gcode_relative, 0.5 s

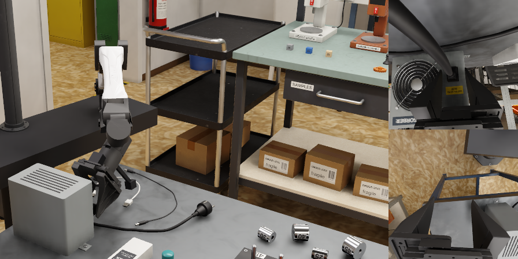R 257 -464 182, -3 1 -100, 2 100 1, 75. L 486 -155 53, 14 -80 -59, 99 17 1, 46. Camera 1423 -945 793, -57 72 -40, 77 63 4

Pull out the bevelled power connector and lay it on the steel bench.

T1 G91 G1 X0.2 Y-0.4 Z-0.3
T2 G91 G1 X-1.4 Y-1.2 Z0.9 A-0.1 B0.6 C-0.2 S8.1
